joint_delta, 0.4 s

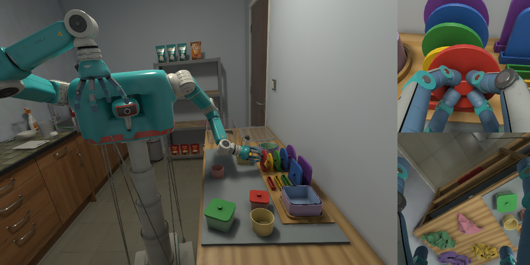R joints 102 24 -51 91 105 -112 3, 354 0 1386, 0 0 -100, 0 100 0, 126, tips 0 -73 123, 72 0 123, 0 72 123, -72 0 123. L joints -48 34 -2 107 -48 -69 -103, 61 659 952, 15 93 -34, 71 13 69, 12, tips 0 13 122, 12 0 122, 0 -13 122, -14 0 122. Torso joints 663. Base. Camera 1001 215 1485, -93 11 -34, 15 99 -9

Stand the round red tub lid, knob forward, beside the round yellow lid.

Rt500500500m500500500 L508499481409408528572488t500476482i465499470m501537468r535499469
